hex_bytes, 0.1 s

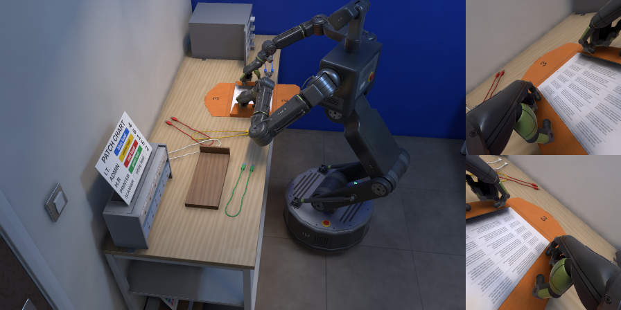R 53 1322 1949, 1 99 -16, -99 -2 -17, 28, tips 16 17 107, 16 76 107, 6 44 74, -10 40 66, -21 39 60. L 31 1322 1749, 3 99 16, 94 3 -35, 28, tips 17 -17 107, 16 -76 107, 6 -44 74, -10 -41 66, -22 -39 60. Base. Camera 1351, -2 69 72, 100 4 0

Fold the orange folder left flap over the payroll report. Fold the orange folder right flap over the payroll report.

8017FF8087FA8037EDB4E8008008008008008008008008008008008008008008008008008007F480380BB48800800800800800800800800800800800800800800800800800800
